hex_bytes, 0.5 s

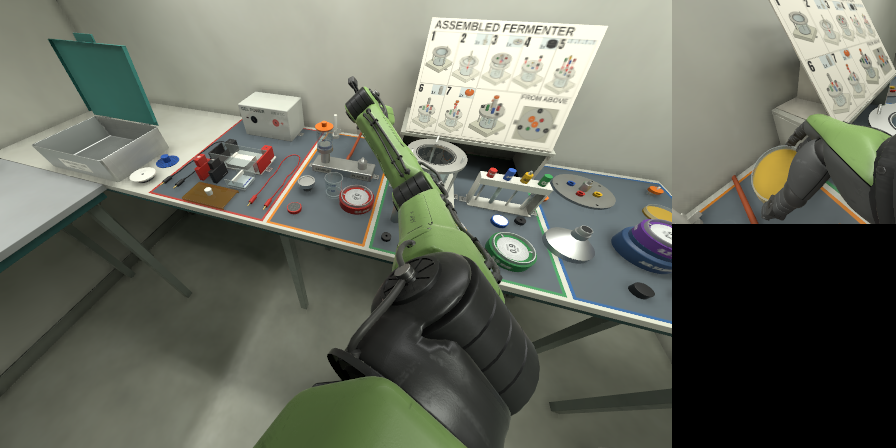R 128 379 784, -18 72 67, 96 -2 28, 57, tips 15 -3 124, 15 94 126, 6 45 63, -10 43 56. Base. Camera 517, 0 75 66, 100 0 0

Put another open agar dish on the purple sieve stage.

9C975D50A80F7FB8098FA800800800800800800800800800800800800800800800
